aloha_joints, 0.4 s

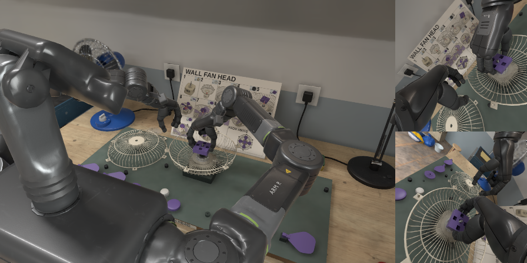R joints 86 18 -81 65 109 -69 -47, 541 3 130, -1 0 -100, 1 100 0, 47, tips 14 15 124, 24 77 125, 6 77 125, -10 43 56, -22 42 51. L joints 108 40 -107 97 77 -54 44, 552 133 172, 0 -1 -100, -94 34 0, 31, tips 15 -24 124, 24 -70 125, 6 -70 126, -10 -40 66, -21 -39 60. Torso joints 347. Base. Camera -187 -304 714, 76 34 -55, 40 -92 -1
[1.881, 0.695, -1.862, 1.697, 1.352, -0.937, 0.774, 0.32, 0.015, -0.024, 0.124, 0.024, -0.070, 0.125, 0.006, -0.070, 0.126, -0.010, -0.040, 0.066, -0.021, -0.039, 0.060, 1.496, 0.312, -1.412, 1.127, 1.901, -1.198, -0.825, 0.49, 0.014, 0.015, 0.124, 0.024, 0.077, 0.125, 0.006, 0.077, 0.125, -0.010, 0.043, 0.056, -0.022, 0.042, 0.051, 0.347, 0.000, 0.000, 0.000]

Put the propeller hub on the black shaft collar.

[1.881, 0.695, -1.862, 1.697, 1.352, -0.937, 0.774, 0.55, 0.015, 0.003, 0.125, 0.019, -0.098, 0.126, 0.005, -0.045, 0.094, -0.010, -0.040, 0.066, -0.021, -0.039, 0.059, 1.497, 0.312, -1.412, 1.127, 1.901, -1.198, -0.824, 0.34, 0.014, 0.030, 0.122, 0.023, 0.072, 0.125, 0.007, 0.070, 0.124, -0.010, 0.043, 0.055, -0.021, 0.041, 0.052, 0.347, 0.000, 0.000, 0.000]
